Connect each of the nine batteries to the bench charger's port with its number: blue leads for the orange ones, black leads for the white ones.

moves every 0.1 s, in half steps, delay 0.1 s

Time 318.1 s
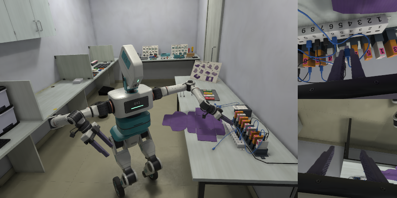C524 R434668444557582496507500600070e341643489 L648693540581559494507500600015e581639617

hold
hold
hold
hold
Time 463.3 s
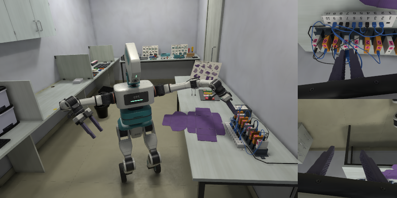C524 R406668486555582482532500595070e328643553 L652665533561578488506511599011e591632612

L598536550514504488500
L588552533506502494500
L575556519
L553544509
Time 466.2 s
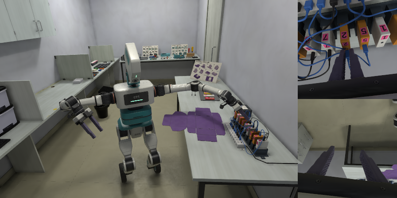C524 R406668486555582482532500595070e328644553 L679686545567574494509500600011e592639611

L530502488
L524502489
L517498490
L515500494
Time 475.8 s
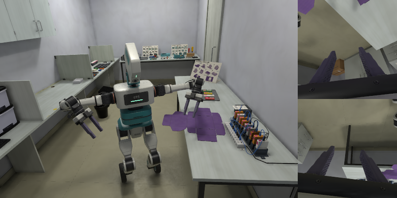C524 R406668486555582482532500595070e328644553 L561667531465582455578500438062e591643630

hold
hold
L502502499
hold
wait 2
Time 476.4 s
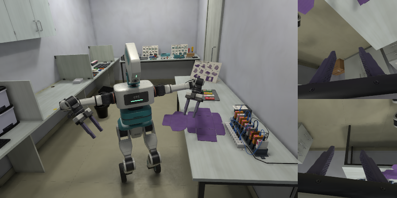C524 R406668486555582482532500595070e328644553 L562668531465582455578500438062e591643630

B499500499
B494500498
B488500495
B481500492
B475500489
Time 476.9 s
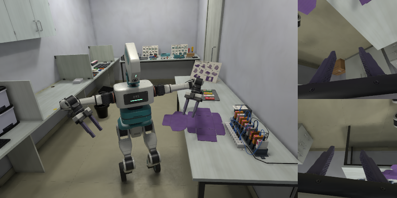C524 R404668490554582481533500595070e327644556 L560668533464582456578500437062e591643631

B469500487
B463501485
B457501483
B453501481
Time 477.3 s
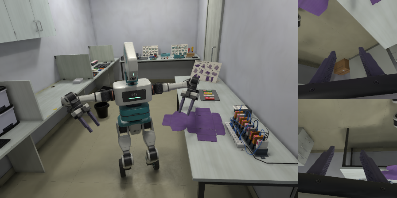C524 R395668506554582479537500593070e321644574 L553668543462582457575500434062e588643639

B449501478
B444501476
B440501475
B437502474
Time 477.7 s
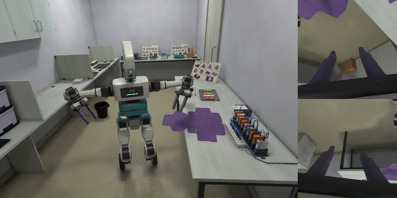C524 R382668533552582475543500590070e313644605 L542668559459582460570500429062e584643652

L500500500 B434502473
B432502471
B430502470
R498500501 B429502470
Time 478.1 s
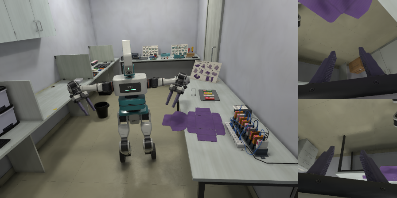C524 R368668568550582471551500586070e306644644 L530668580456582463564500423062e580643669

B428502471
L500500500 B428502470
B429502470
B430501471
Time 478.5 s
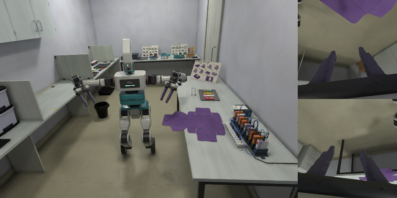C524 R355668612547582466559500581070e302644700 L518668608453582468555500417062e576643692

B431501472
B434502472
B437502473
B440502475
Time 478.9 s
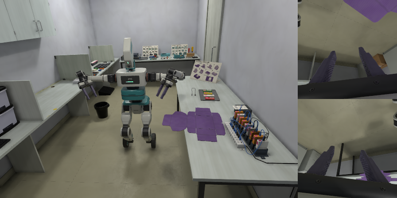C524 R349668649543582462566500575070e303644741 L510668631450582472548500412062e576643710

B444501477
B448501478
B453501480
B458501482
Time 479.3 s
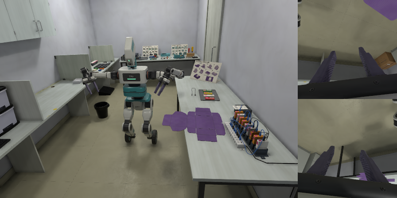C524 R346668676541582459570500571070e305644767 L505668647448582475543500410062e576643721

R501500497 L502502499 B463500485
B469500487
L500500500 B475500489
B481500492
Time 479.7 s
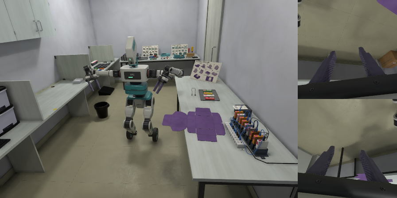C524 R345668697539582457574500568070e309644793 L503668661447582478538500408062e577643733

B487500495
B493500497
B493500499
B483500500
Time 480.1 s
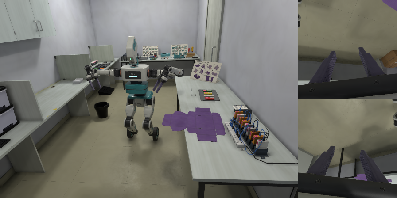C524 R345668702539582457574500567070e310644799 L502668664447582478537500407062e577643735

B467500500
B455500500
R502498503 B453500500
B459500499
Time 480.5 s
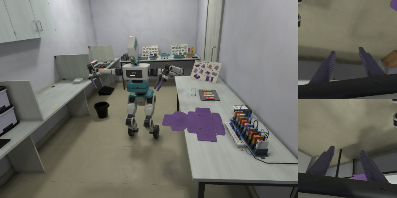C524 R348668717539582457574500567070e313644810 L506668679447582479537500407062e580643747

B473500499
B490500500
hold
hold
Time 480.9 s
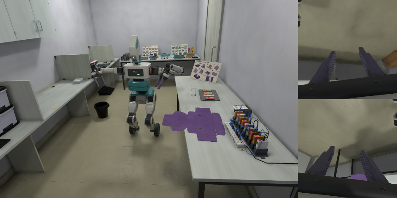C524 R350668726538582457575500567070e316644823 L508668688447582478537500407062e583643759

hold
hold
hold
L502500499
L512504498495504499500
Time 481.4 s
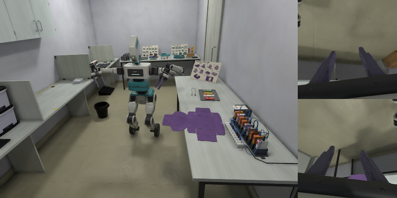C524 R350668726539582457574500567070e316644822 L508668688447582478537500407062e583643759

L529508495488510495500
L556516493480520493500
L580522491471528489500
L599528492463534484500
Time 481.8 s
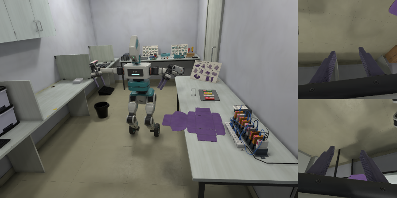C524 R350668726539582457574500567070e316644822 L520671686448581474523484404062e585646766

L612530494459538480500
L617532502459538477500
L619532510460538474500e506530566
L617532516460538474500e502534564
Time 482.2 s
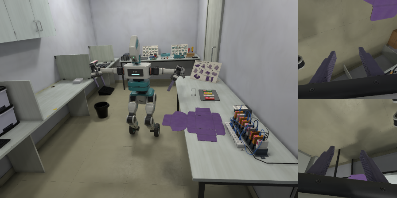C524 R350668726539582457574500567070e316644822 L542677687451580465495457410062e587650777

L614530522461538472500e498534561
L613532532462536469500
L611530538463536468500
L609530546467534466500
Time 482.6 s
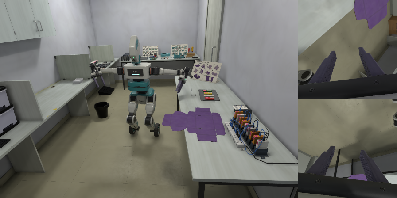C524 R350668726539582457574500567070e316644822 L567684693457577454461438432062e587657792

L606530552468534465500e486534552
L602528557467534463500e482538549
L600530562469532462500e481532548
L597528569473532460500e480526546
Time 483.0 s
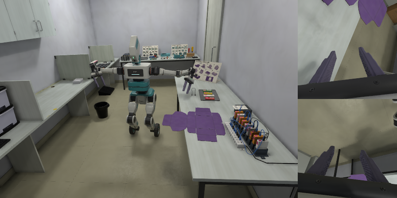C524 R350668726539582457574500567070e316644822 L590690704464575445431439462062e584664804

L591528575474530459500e478528542
L585528580476530458500e477528541
L583528584478530457500e476524539
L577528587480530456500e475522537
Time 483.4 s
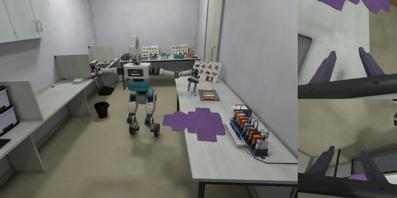C524 R350668726539582457574500567070e316644822 L612697724474573437407463494062e577672815

L572528590481528455500e476520535
L560524585484524461500
L549520573487520466500
L534514552492514474500
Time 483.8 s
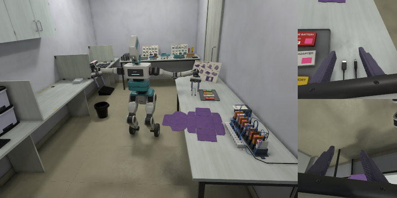C524 R350668726539582457574500567070e316644822 L626702743484571431401492515062e572676822

L521510532496510484500
L511504515
hold
L500500500
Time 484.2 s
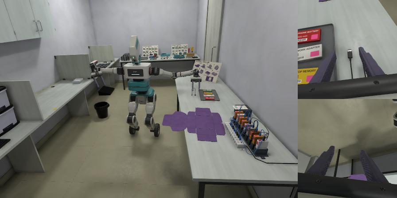C524 R350668726539582457574500567070e316644822 L628704747486570431402500520062e572676823

hold
L499502498500500500466
L498508497
L496518493500502500500
L493530488502504499500
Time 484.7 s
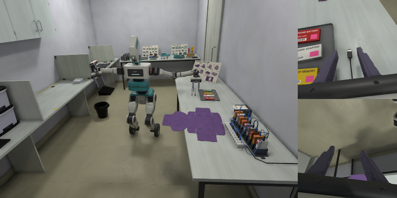C524 R350668726539582457574500567070e316644822 L628705747486571431402500520041e571676823

L491538484502506499500
L493538488e496522489
L496536493500502500500
L498528497
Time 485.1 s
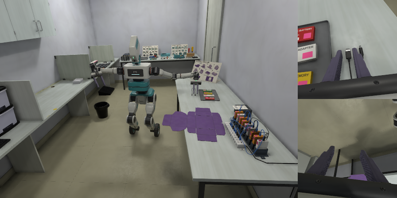C524 R350668726539582457574500567070e316644822 L626714744483571432403500523028e571680821

L499518498
L500510500
hold
L500504500500500500500
L500504500500500500472
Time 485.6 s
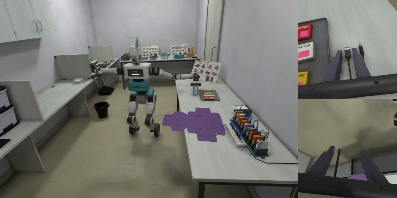C524 R350668726539582457574500567070e316644822 L626716743484571431403500523028e570681821

hold
hold
hold
hold
hold
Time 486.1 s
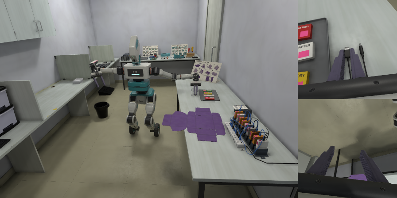C524 R350668726539582457574500567070e316644822 L626716743484571431403500524015e570681821

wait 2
L500498500
L500488500
L500468500
L500450500
L500432496500502500500
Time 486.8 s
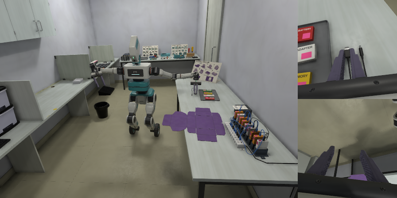C524 R350668726538582457575500567070e316644822 L626710743484571431403500523015e571678822

L497418490499504498500e518470492
L490414474500508496500
L484420456499514494500
L478430437499524491500
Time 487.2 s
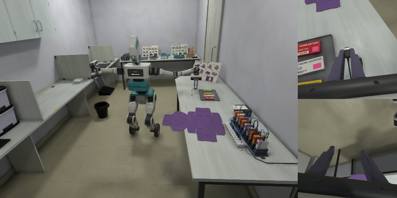C524 R350668726539582457574500567070e316644822 L624692738482571433405503530015e576671819

L470442420499530487500
L459458401497536483500e531474434
L450470388497540479500e528480424
L445474384496544477500e525474419
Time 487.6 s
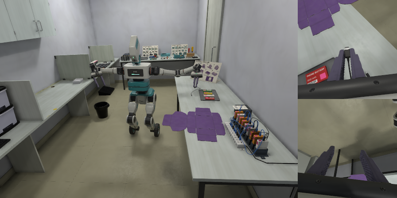C524 R350668726538582457575500567070e316643822 L617682720474573437415513550015e582665809

L439472385497546474500e521464419
L432470389496544472500e516460419
L428466394496544472500e510458416
L423460399495546471500e504456410
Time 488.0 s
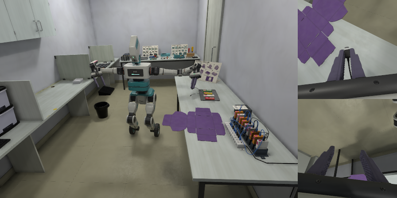C524 R350668726538582457574500567070e316643822 L603676695469578446441529576015e587657791

L419460403496546468500e496458408
L416456410495546466500
L415452415494546465500
L410450420494546465500
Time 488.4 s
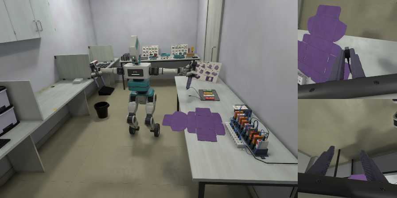C524 R350668726538582457575500567070e316644822 L586667674471584455480541589015e586648770

L406446425494546462500
L404442433494546457500
L402438438493546456500e450444425
L402436446493546456500e443440429
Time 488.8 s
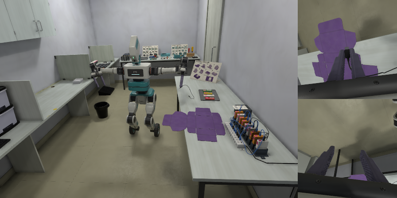C524 R350668726538582457575500567070e316644822 L565655658482590460526543586015e578637750

L400432451492544454500
L399432456492544449500
L399428464493544447500
L399424473493542444500
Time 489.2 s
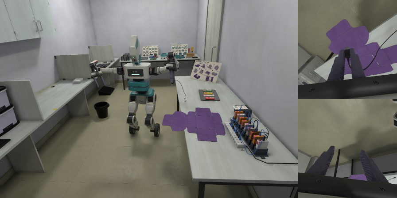C524 R350668726538582457575500567070e316643822 L543640648502591458567529568015e564624735

L399422477492540442500
L399418484491538440500
L398416491491534440500
L398414499490532439500e402436498
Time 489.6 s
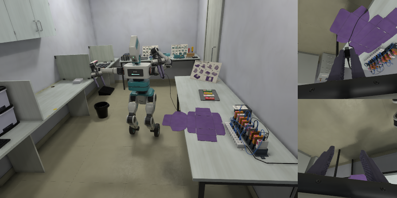C524 R350668726538582457575500567070e316643822 L517620643531580448591491540015e538607725

L399414505491530436500e401430515
L400412514491528436500e400430530
L399412521489524437500e400436539
L407418526490520441500e406452538
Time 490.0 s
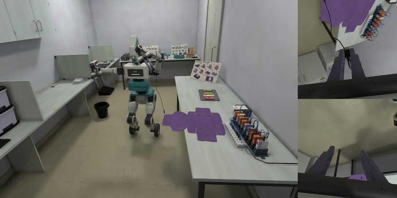C524 R350668726538582457575500567070e316644822 L498603645550559436585454525015e521596728

L415426525490516446500
L431440521493512456500
L445454520494510465500
L462468515496506477500
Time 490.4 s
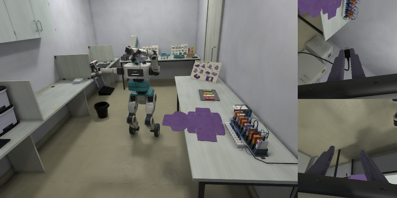C524 R350668726538582457575500567070e316644822 L479587651561531427562424520015e501588736

L477482508497504486500
L489492504
hold
L500498500500500500500
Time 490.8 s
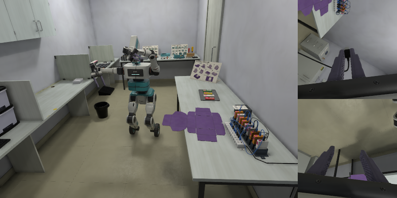C524 R350668726539582457574500567070e316644822 L476584652561526425558421520015e498587738

L502500499
hold
hold
B501500500
